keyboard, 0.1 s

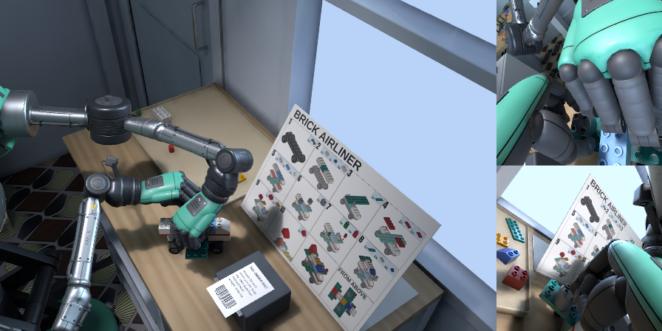R -125 794 709, 57 82 7, 78 -57 24, 0, tips 21 44 80, 17 48 124, 6 44 75, -10 40 66, -22 39 60. L -122 810 613, 0 100 1, 83 0 56, 25, tips 15 -19 124, 15 -74 125, 7 -43 73, -10 -41 63, -22 -40 57. Base. Camera 1717, 0 69 72, 100 0 0

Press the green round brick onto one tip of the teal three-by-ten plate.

L> d2 r11 w3 q2 ring 0 0 1
